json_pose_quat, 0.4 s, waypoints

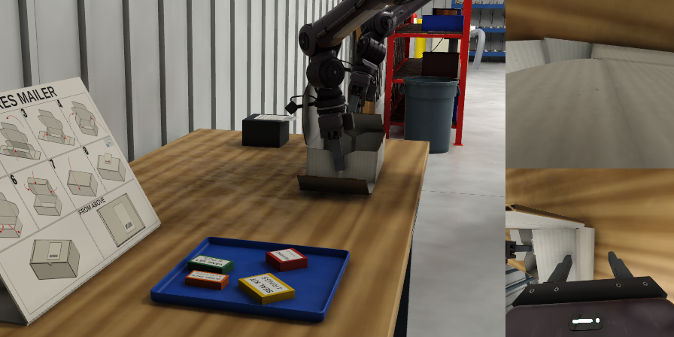R 487 -149 89, 18 47 -86, 11 -88 -46, 70. L 470 120 41, -18 0 -98, 2 -100 0, 2. Base. Camera 258 1650 400, 25 -94 -23, -97 -26 0
{"right": {"position": [0.487, -0.149, 0.089], "rotation": [0.241, -0.965, -0.033, -0.101], "gripper": 0.070}, "left": {"position": [0.470, 0.120, 0.041], "rotation": [0.000, 0.996, 0.012, -0.091], "gripper": 0.002}, "base": [0.000, 0.000, 0.000]}

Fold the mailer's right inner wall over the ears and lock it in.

{"right": {"position": [0.487, -0.096, 0.082], "rotation": [0.237, -0.966, -0.033, -0.099]}, "left": {"position": [0.469, 0.120, 0.036], "rotation": [0.000, 0.996, 0.010, -0.093], "gripper": 0.000}}
